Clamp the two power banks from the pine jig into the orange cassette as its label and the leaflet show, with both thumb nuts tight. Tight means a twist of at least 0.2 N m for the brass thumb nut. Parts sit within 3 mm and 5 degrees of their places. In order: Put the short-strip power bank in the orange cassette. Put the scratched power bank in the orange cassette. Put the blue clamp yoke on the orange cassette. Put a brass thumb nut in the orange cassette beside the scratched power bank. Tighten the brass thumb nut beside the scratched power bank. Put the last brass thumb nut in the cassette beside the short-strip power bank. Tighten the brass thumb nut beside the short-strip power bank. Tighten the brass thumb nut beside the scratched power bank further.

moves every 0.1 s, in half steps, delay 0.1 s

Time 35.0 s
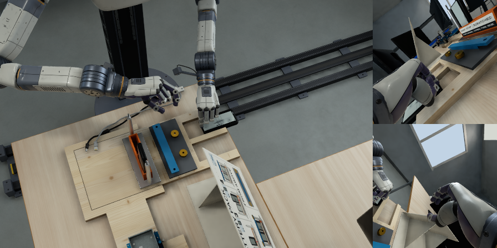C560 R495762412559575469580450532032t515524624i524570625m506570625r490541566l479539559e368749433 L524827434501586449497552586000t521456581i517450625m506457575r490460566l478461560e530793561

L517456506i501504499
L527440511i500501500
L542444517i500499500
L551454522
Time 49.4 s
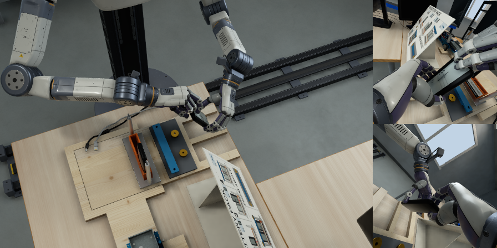C560 R513784420554582479583453530022t515528624i524565625m506565625r490541566l479539559e387762433 L523802424425559470462500593060t515493624i521418625m503418625r487419621l472421609e536794540

R500500500t500504500i500494500m500495500
Rt500505500i500494500m500495500
Rt500505500i500499500m500497500
R500500500t500506498i499497498m500498498
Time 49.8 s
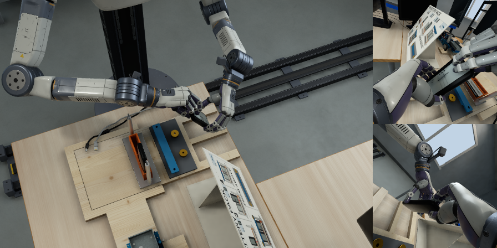C560 R513785421554582479583453530013t515532625i524560626m506560626r490541566l479539559e387761433 L523802424425559470462500593060t515493624i521418625m503418625r487419621l472421609e536794540

Rt501511496i498494498m500495497r500500497l500501498
Rt502516494i498491497m499492496l501500497
Rt502515495r500500497l501501497
Ri499491497m499492497r500500497l501501497
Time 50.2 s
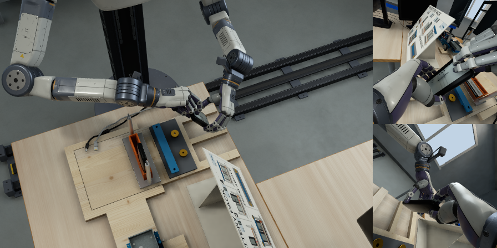C560 R513785421554582479583453530011t515534624i523560626m506560625r490541563l479539557e387761433 L523802424425559470462500593060t515493624i521418625m503418625r487419621l472421609e536794540

hold
Rr500500497l500500498 Lt500485499i500508499m501505499r500502500
Rr500501497l500500498 Lt501500500i500500501m500501500r500501500
Lt500502500i500498500m500498500r500498500l500498500
Rt501515495r500501497l500501498 Lt500504500i500496500m500496500r500495500l500495500
Lt500506500i500491500m500490500r500491500l500488500
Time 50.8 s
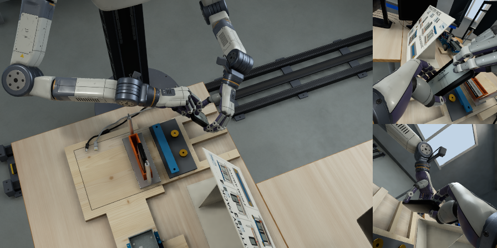C560 R513785421554582479583453530011t515534624i524559626m506559625r490542559l479540553e387761433 L523802424425559470462500593064t515496624i521417626m503417625r487418621l472421609e536794540

Lt500504500i500492500m500492500r500491500l501490499
Rr500501499l500501499 Lt500501500i500495500
Ll500497499
R494498499 Lt500502500i500497500m501497500r500496500l499494498
